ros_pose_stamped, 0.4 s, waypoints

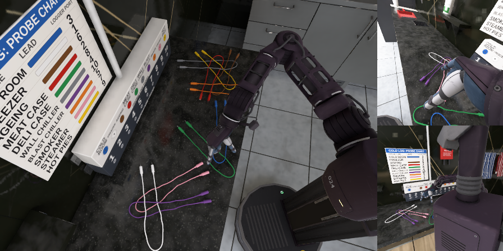R 428 -174 189, -12 41 -91, 96 28 0, 60, tips 13 -11 103, 13 88 104, 5 36 62, -9 34 56, -18 33 50. Base. Camera 555 100 903, -5 -49 -87, -99 14 -3
pose: {position: {x: 0.4285, y: -0.1736, z: 0.1888}, orientation: {x: -0.584, y: -0.782, z: -0.130, w: 0.173}}
gripper: {position: 0.0600}
thumb: {thumb_x: 0.0127, thumb_y: -0.0106, thumb_z: 0.1032}
index: {index_x: 0.0126, index_y: 0.0876, index_z: 0.1043}
middle: {middle_x: 0.0050, middle_y: 0.0363, middle_z: 0.0624}
ring: {ring_x: -0.0087, ring_y: 0.0341, ring_z: 0.0558}
little: {little_x: -0.0179, little_y: 0.0327, little_z: 0.0501}
base: {forward: 0.0000, left: 0.0000, turn_left: 0.000}

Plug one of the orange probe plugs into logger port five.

pose: {position: {x: 0.4249, y: -0.2223, z: 0.1767}, orientation: {x: -0.636, y: -0.740, z: -0.142, w: 0.165}}
gripper: {position: 0.0372}
thumb: {thumb_x: 0.0128, thumb_y: 0.0056, thumb_z: 0.0949}
index: {index_x: 0.0126, index_y: 0.0709, index_z: 0.0934}
middle: {middle_x: 0.0051, middle_y: 0.0368, middle_z: 0.0628}
little: {little_x: -0.0176, little_y: 0.0328, little_z: 0.0500}
base: {forward: 0.0000, left: 0.0003, turn_left: 0.000}
